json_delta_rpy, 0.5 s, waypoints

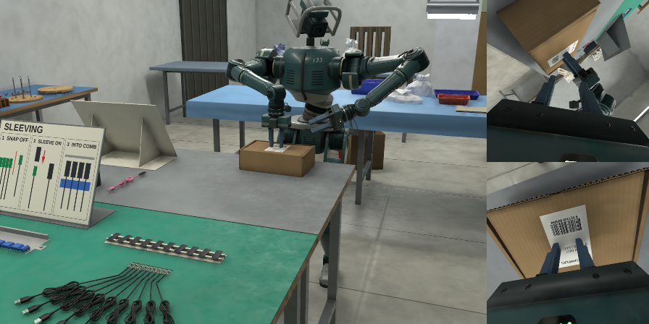R 527 5 900, -1 0 -100, 2 100 0, 30. L 460 137 969, 39 -85 -35, 64 -2 77, 45. Base. Camera 2321 628 1436, -87 -38 -31, -39 92 -2

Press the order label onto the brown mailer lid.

{"right": {"position": {"x": -36.6, "y": -0.1, "z": -9.4}, "rotation": {"roll": 0.1, "pitch": 0.0, "yaw": 0.5}}, "left": {"position": {"x": -0.2, "y": -0.2, "z": 0.5}, "rotation": {"roll": 0.1, "pitch": -0.5, "yaw": 0.3}}, "base": {"forward": 0.3, "left": -0.4, "turn_left": 0.0}}
